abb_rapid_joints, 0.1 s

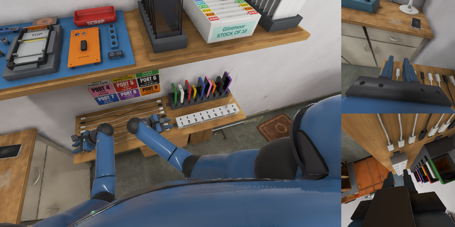R joints -37 14 78 -50 -111 -61, 471 -118 88, 17 -77 -62, 98 5 20, 29. L joints -3 5 84 -60 -91 -88, 468 389 77, 2 86 -51, 100 -2 0, 27. Torso joints 819. Base. Camera 95 -18 839, 50 -14 -86, -27 -96 0
T_ROB_R: MoveAbsJ [-37.3,14.2,78.1,-49.8,-110.9,-60.9], vmax, fine, tool0;
T_ROB_R: g_MoveTo 28.9;
T_ROB_L: MoveAbsJ [-2.8,5.0,83.8,-59.5,-90.8,-88.1], vmax, fine, tool0;
T_ROB_L: g_MoveTo 26.8;
Set_torso [818.7];
Set_base [0.0,0.0,0.0];

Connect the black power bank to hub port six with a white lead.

T_ROB_R: MoveAbsJ [-37.8,20.0,64.8,-47.3,-110.9,-60.9], vmax, fine, tool0;
T_ROB_L: MoveAbsJ [-2.9,6.6,78.7,-59.9,-89.9,-84.4], vmax, fine, tool0;
Set_base [0.1,-0.1,0.0];
